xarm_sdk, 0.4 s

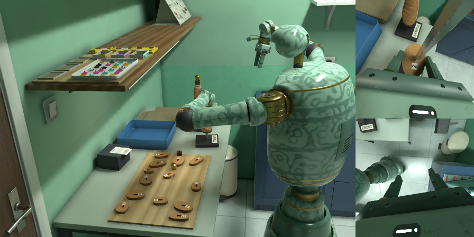R 481 -434 322, 11 23 -97, 70 -71 -9, 70. L 525 23 151, 43 -58 -69, -80 -59 0, 57. Base. Camera -478 1397 843, 61 -70 -38, -77 -64 -5
right.set_servo_cartesian([480.8, -434.3, 322.2, -174.9, -14.0, 43.2])
right.set_gripper_position(537)
left.set_servo_cartesian([524.6, 23.2, 150.6, -180.0, -46.2, -53.5])
left.set_gripper_position(443)
base.move(0.0, 0.0, 0.0)

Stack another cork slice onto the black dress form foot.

right.set_servo_cartesian([480.7, -434.1, 322.2, -174.9, -14.0, 43.2])
left.set_servo_cartesian([524.6, 23.7, 110.9, -180.0, -45.0, -53.5])
left.set_gripper_position(542)
base.move(-0.1, 0.0, 0.0)
